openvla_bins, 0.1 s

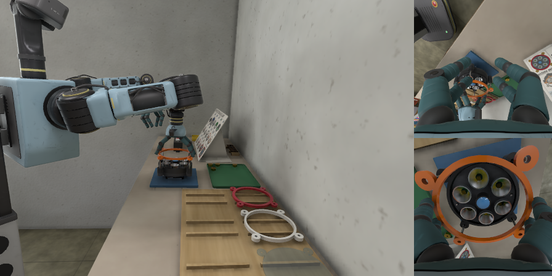R -140 71 1012, -5 97 22, -100 -7 7, 112, tips 18 -81 122, 19 80 122, -19 79 122, -19 -81 122. L -272 -69 1170, 14 99 6, 66 -14 74, 36, tips 18 26 130, 19 -26 131, -19 -26 131, -19 26 131. Base. Camera 422, 5 -97 -23

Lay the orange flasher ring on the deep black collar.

128 131 129 128 128 128 255 128 128 128 128 128 128 128 128 128 128 128 128 128 128 128 128 128 128 83 128 128 128 128 128 128 128 128 128 128 128 128 128 128 128
